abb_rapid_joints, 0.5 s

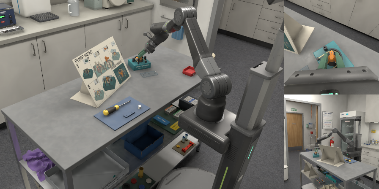R joints 17 60 52 45 54 97, 773 -137 88, 48 45 -75, 69 -73 0, 25. Torso joints 522. Base. Camera -496 1096 901, 59 -60 -54, -68 -73 6
MoveAbsJ [17.3,60.1,51.6,44.6,54.5,97.0], vmax, fine, tool0;
g_MoveTo 24.8;
Set_torso [522.2];
Set_base [0.0,0.0,0.0];

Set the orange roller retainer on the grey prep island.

MoveAbsJ [17.3,59.0,51.7,44.1,55.3,97.9], vmax, fine, tool0;
g_MoveTo 0.3;
